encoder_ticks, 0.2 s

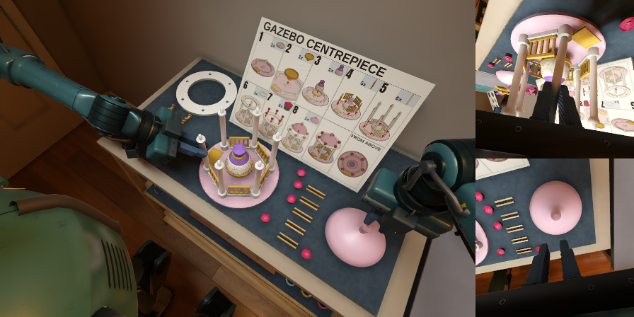R joints 112 65 -110 104 -81 87 37, 441 -335 179, 1 0 -100, 1 -100 0, 17. L joints 80 54 -99 135 -142 42 43, 403 54 131, 48 -60 -64, 82 57 8, 13. Torso joints 371. Base. Camera 168 -213 647, 43 30 -85, 57 -82 0
3325,2788,793,3235,1122,3042,2468,17,2960,2668,924,3584,436,2529,2535,13,371,0,0,2048

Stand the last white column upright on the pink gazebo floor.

3325,2788,793,3235,1122,3042,2468,17,2961,2675,919,3568,463,2499,2519,8,371,0,0,2048
